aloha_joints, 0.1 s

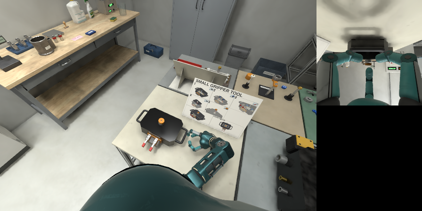R joints 65 16 76 40 -71 -162, 401 -273 94, 54 60 -59, -44 80 40, 35, tips 0 -26 137, 22 13 136, -23 13 136. Torso joints 768. Base. Head -12 52. Camera 103 -16 856, 60 -13 -79, -21 -98 0
[1.134, 0.280, 1.330, 0.699, -1.246, -2.832, 0.24, 0.000, -0.026, 0.137, 0.022, 0.013, 0.136, -0.023, 0.013, 0.136, 0.768, 0.000, 0.000, 0.000, -0.210, 0.907]

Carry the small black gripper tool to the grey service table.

[1.133, 0.277, 1.351, 0.694, -1.259, -2.818, 0.24, 0.000, -0.026, 0.136, 0.023, 0.013, 0.137, -0.023, 0.013, 0.137, 0.744, 0.000, 0.000, -0.001, -0.213, 0.909]
